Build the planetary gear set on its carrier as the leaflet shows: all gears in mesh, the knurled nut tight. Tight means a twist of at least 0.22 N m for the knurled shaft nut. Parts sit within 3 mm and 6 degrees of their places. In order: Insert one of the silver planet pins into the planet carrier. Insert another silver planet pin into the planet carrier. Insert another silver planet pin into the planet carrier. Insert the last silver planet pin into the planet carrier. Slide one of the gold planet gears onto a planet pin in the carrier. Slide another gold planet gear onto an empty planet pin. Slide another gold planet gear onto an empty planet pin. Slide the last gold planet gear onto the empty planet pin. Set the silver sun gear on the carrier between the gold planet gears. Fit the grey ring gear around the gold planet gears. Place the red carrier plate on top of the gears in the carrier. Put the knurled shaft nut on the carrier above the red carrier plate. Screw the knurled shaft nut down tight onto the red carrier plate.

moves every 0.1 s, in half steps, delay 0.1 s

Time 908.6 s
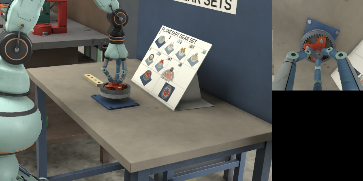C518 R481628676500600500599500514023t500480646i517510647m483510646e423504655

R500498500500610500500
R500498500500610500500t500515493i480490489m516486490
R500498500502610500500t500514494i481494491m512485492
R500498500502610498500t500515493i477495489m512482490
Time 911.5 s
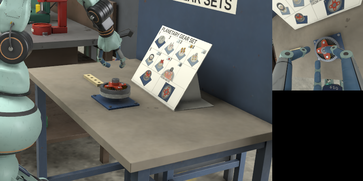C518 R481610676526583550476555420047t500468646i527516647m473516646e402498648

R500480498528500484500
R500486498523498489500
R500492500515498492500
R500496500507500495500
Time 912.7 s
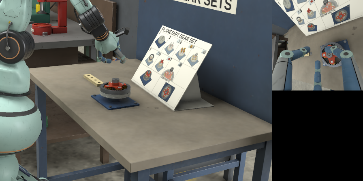C518 R481606676534570563483570431047t500468646i527516647m473516646e402498648

hold
hold
hold
hold
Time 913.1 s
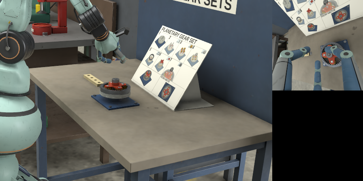C518 R481606676534570563483570431047t500468646i527516647m473516646e402498648

done
